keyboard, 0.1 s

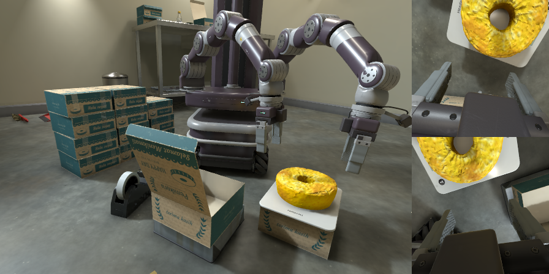R 208 240 675, 6 100 -5, -66 1 -75, 94. L 392 244 551, -12 99 -5, 42 10 90, 94. Camera 496, 1 31 95, 100 -2 0

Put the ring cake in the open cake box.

R> d6 f12 s2 q1 L> a1 f11 e3
